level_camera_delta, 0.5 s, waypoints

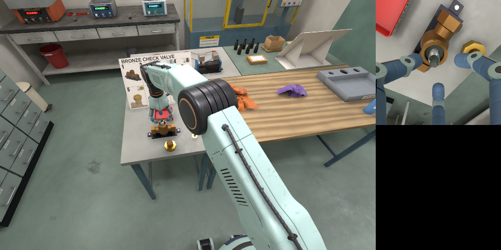R -131 595 534, 1 100 -1, 24 -1 -97, 47, tips 0 -31 146, 28 16 146, -27 16 147. Camera 1534, 0 77 63, 100 0 0

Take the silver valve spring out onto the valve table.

R497511506501501500498t500503500i498499500m503499500
